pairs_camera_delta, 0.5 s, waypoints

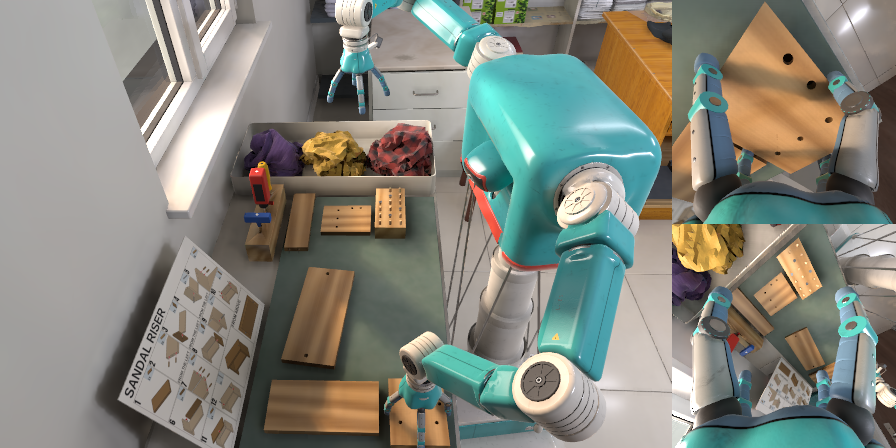R 57 -328 1304, 8 73 68, 9 68 -73, 126, tips 0 -73 123, 72 0 123, 0 72 123, -72 0 123. L 176 401 1100, 6 73 68, 100 -1 -7, 113, tips 0 62 125, 83 0 119, 0 -64 125, -85 0 117. Base. Camera 1090, -7 -73 -68

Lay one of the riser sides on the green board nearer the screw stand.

R: position x=+0 y=+0 z=+0 thumb thumb_x=+0 thumb_y=+0 thumb_z=+0 index index_x=+0 index_y=+0 index_z=+0 middle middle_x=+0 middle_y=+0 middle_z=+0 ring ring_x=+0 ring_y=+0 ring_z=+0 | L: position x=-1 y=-86 z=-1 rotation rx=-0.3 ry=-14.8 rz=-13.6 grip=-15 thumb thumb_x=+0 thumb_y=-42 thumb_z=-4 index index_x=+1 index_y=+0 index_z=+0 middle middle_x=+0 middle_y=+62 middle_z=-13 ring ring_x=-1 ring_y=+0 ring_z=+0 | base forward=+0 left=+0 turn_left=+0.0
